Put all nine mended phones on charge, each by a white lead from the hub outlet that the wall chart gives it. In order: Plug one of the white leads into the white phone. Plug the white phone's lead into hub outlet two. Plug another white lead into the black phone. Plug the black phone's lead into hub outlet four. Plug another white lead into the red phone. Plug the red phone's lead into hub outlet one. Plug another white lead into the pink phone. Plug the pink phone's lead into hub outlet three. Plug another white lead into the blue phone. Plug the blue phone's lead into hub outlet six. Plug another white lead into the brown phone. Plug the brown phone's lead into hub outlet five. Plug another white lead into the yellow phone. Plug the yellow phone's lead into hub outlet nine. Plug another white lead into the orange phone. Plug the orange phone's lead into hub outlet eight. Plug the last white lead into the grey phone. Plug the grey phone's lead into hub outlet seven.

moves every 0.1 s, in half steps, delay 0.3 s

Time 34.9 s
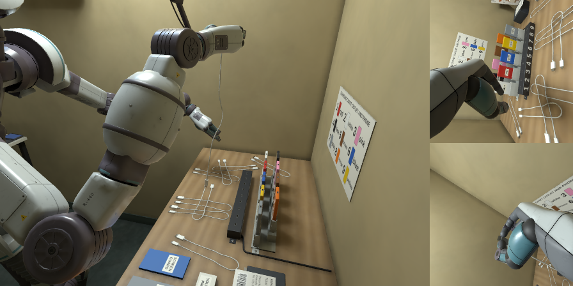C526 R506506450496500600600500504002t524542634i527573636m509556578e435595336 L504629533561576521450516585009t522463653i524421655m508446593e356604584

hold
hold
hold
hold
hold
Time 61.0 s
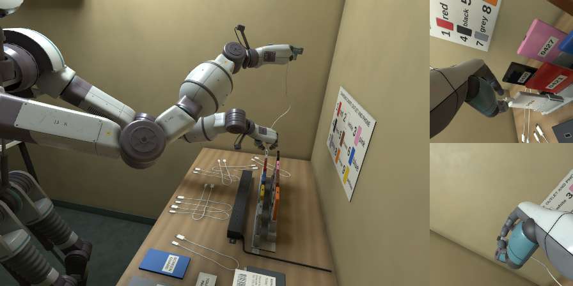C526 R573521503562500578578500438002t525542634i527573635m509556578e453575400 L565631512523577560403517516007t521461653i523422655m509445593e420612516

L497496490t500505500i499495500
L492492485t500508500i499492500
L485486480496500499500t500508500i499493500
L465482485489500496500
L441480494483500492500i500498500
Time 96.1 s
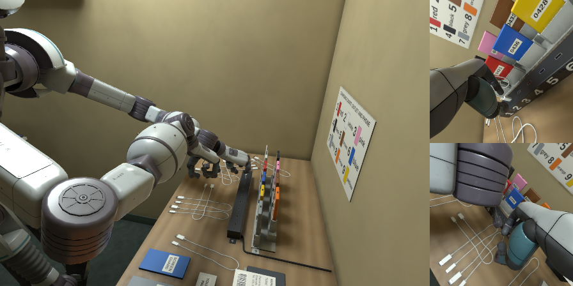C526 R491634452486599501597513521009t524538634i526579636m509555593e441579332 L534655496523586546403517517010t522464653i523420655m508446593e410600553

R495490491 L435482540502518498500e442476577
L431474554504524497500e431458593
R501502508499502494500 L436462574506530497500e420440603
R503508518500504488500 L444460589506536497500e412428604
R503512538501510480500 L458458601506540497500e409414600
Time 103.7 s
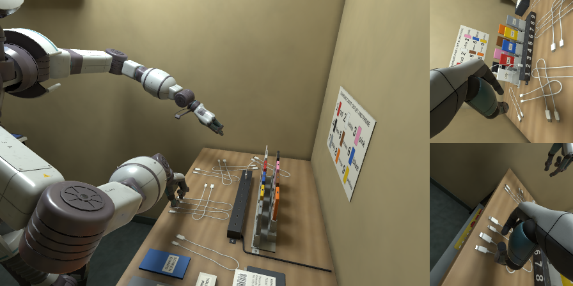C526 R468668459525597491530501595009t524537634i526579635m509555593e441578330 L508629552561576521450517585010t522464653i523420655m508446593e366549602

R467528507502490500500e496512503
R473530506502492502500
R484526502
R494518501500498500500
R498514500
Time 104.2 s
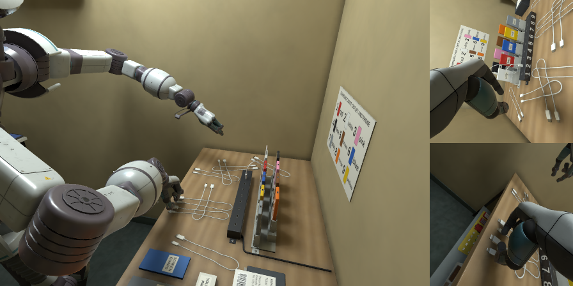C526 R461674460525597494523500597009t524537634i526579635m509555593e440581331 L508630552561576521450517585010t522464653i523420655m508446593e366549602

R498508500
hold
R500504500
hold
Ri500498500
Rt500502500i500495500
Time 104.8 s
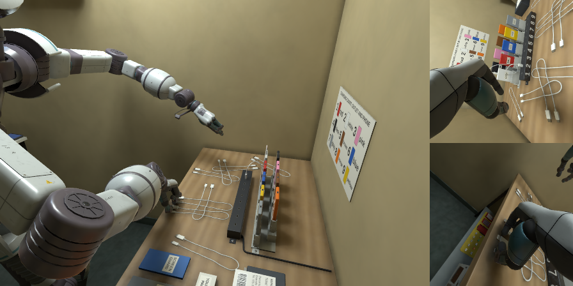C526 R460677461525597494522501598008t524538633i526579635m509555593e439583331 L508629552561576521450517585010t522464653i523420655m508446593e366549602

hold
Rt501503500i501495500
Rt501503500i501495500
Ri501495500
Rt500499500i500499499
Rt500502499i500497498m500500498
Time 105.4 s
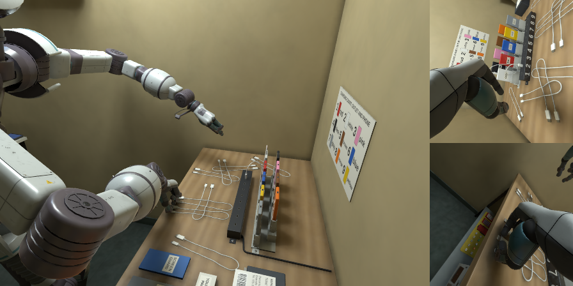C526 R460677461525597494522501597002t524541633i527572636m509555593e439583331 L508629552561576521450517585010t522464653i523420655m508446593e366549602

Rt501505497i501495496m500499496
Rt501507497i501493496
Rm500500496
R500498500t501508497i501492497m500500496
R500494500m500500496
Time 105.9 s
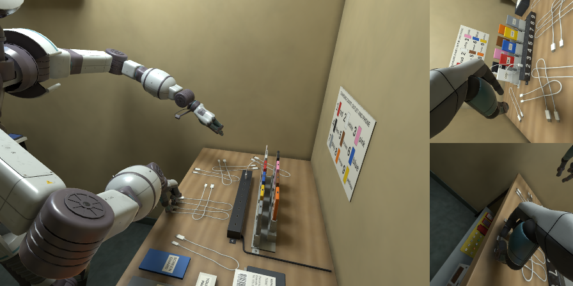C526 R460677461525597494522500597002t524541633i527572635m509554590e439583331 L508629552561576521450517585010t522464653i523420655m508446593e366549602

R500482500m500500496
R500470500
R504450499501504504500m500500496
R508430497503508510500e512454486
R515408494507516519500m500500497e513436480
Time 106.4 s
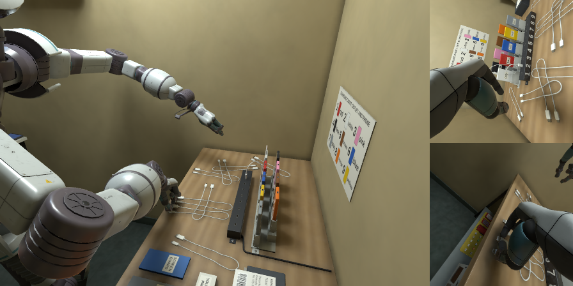C526 R460674461525597494522500598002t524541633i527571636m509554584e439581330 L508629552561576521450517585010t522464653i523420655m508446593e366549602

R521392491510522527500m500501498e510428474
R527380488513526536500e505422467
R532378483518528544500e498422462
R536378483523526547500
R536384481525524549500
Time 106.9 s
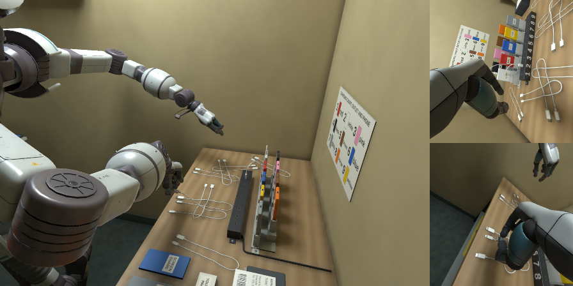C526 R463648459505600499538499593002t524541633i527571636m509555580e442564324 L508629552561576521450517585010t522464653i523420655m508446593e366549602

R534392481529524548500
R533400479531522548500
R531406479535520547500
R530410482537520545500e469520464
R526416482537518545500e467528468
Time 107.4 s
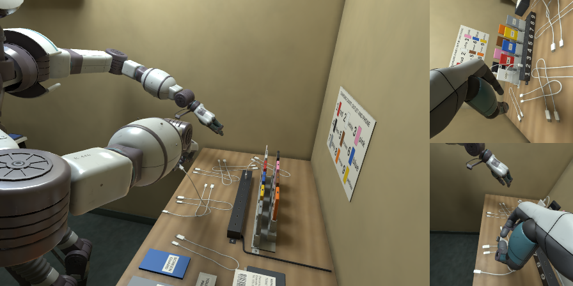C526 R470617454465590526558499582002t524541633i527571636m509555579e437553312 L508630552561576521450517585010t522464653i523420655m508446593e366549602

R524420482539518543500e466540473
R522424483541518543500e466548477
R520428483542518540500e467550479
R516424488537514535500e473540484
R515424490530512528500e480524489
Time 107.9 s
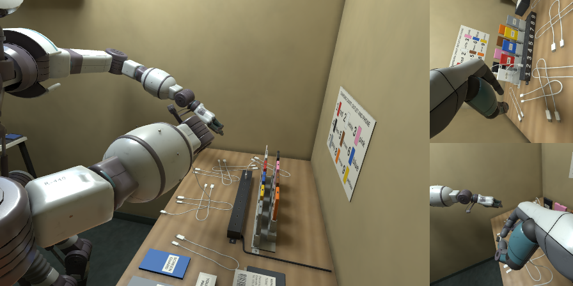C526 R476592451442556559571500570002t524541633i527571636m509555579e428561304 L508630552561576521450517585010t522464653i523420655m508446593e366549602

R511428494521508519500
R508432497512504510500
R504442499505502505500
R504450499
R502456500
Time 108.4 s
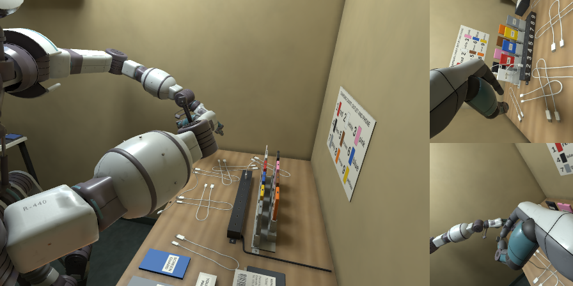C526 R479571449439527574577500564002t524541633i527571636m509555579e424565301 L508629552561576521450517585010t522464653i523420655m508446593e366549602

R502460500e504478497
R500462500e504476497
R500462500e504478497
R500464500
R502458500
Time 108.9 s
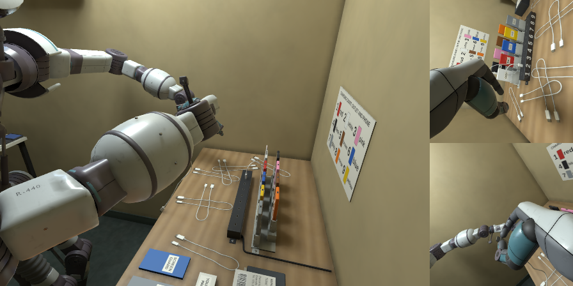C526 R479559449439526575577500563002t524541633i527571636m509555579e425559300 L508629552562576521450517585010t522464653i523420655m508446593e366549602

R500448500
R500436500
R500416500e508456501
R502398500e510446503
R500386500e513442504
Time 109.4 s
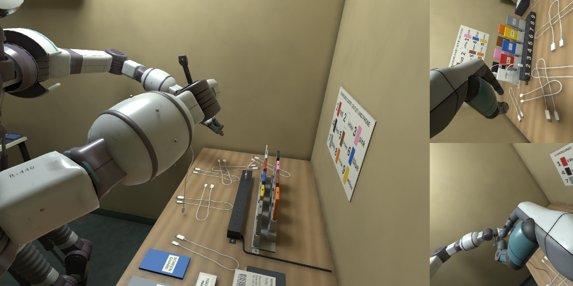C526 R479546449439526575577500563002t524541633i527571636m509555579e427553300 L508629552561576521450517585010t522464653i523420655m508446593e366549602

R500386502e513444508
R500392502e514448510
R500404500e510454511
R500438500e507472507
R500458500502500500500e505480505
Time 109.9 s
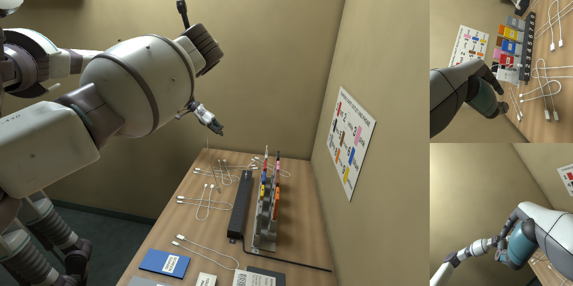C526 R479516449439527575577500563002t524541633i527571636m509555579e430538302 L508629552562576521450517585010t522464653i523420655m508446593e366549602

R502484500
hold
hold
hold
hold
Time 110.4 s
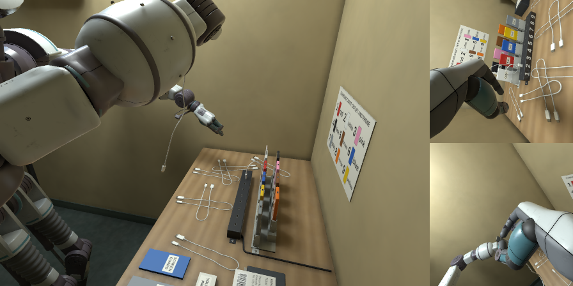C526 R479506449439526575577500563002t524541633i527571636m509555579e431533303 L508629552561576521450517585010t522464653i523420655m508446593e366549602

hold
hold
hold
hold
hold
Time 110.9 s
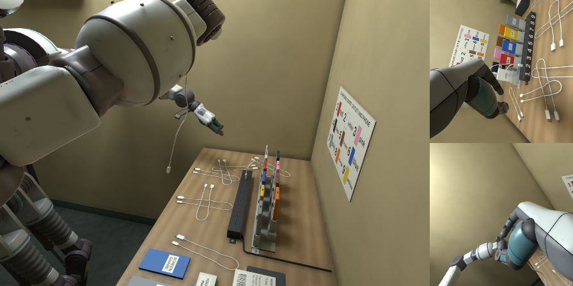C526 R479506449439526575577500563002t524541633i527571636m509555579e431533303 L508629552561576521450517585010t522464653i523420655m508446593e366549602

hold
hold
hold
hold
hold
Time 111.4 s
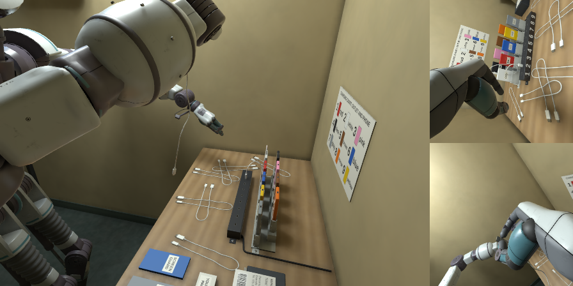C526 R479506449439526575577500563002t524541633i527571636m509555579e431533303 L508629552561576521450517585010t522464653i523420655m508446593e366549602

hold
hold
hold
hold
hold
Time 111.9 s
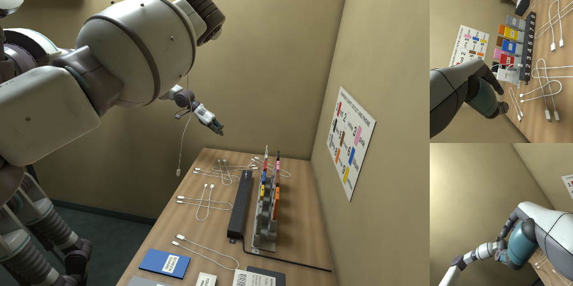C526 R479506449439526575577500563002t524541633i527571636m509555579e431533303 L508629552561576521450517585010t522464653i523420655m508446593e366549602

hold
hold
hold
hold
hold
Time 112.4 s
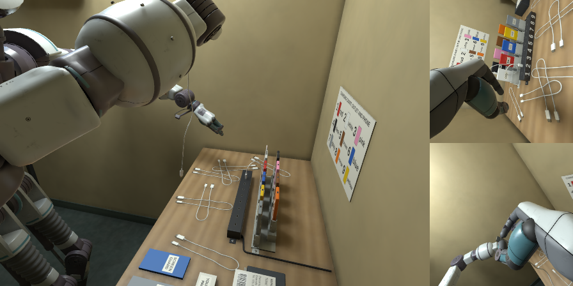C526 R479506449439526575577500563002t524541633i527571636m509555579e431533303 L508629552561576521450517585010t522464653i523420655m508446593e366549602

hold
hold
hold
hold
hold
